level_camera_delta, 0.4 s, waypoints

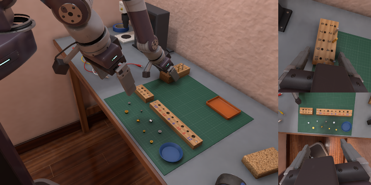R -57 307 444, 26 93 27, 73 0 -69, 94. L 139 514 806, 47 81 35, 60 0 -80, 86. Camera 549, 0 61 79, 100 -1 0

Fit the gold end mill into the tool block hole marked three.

R500500500 L489481492500500500508
